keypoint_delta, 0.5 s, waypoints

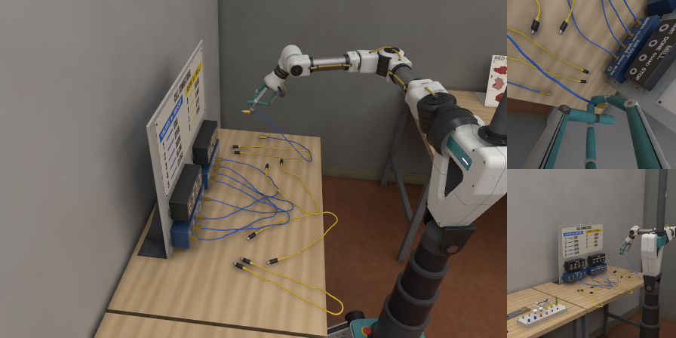R 25 840 1501, -50 87 5, -86 -50 8, 24, tips 0 41 169, 7 2 198, -7 2 198. Base. Camera 1052, 2 61 79, 100 -3 0

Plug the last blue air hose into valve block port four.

R444459309517511499483490501t500500500i471498488m529497488 B500500500
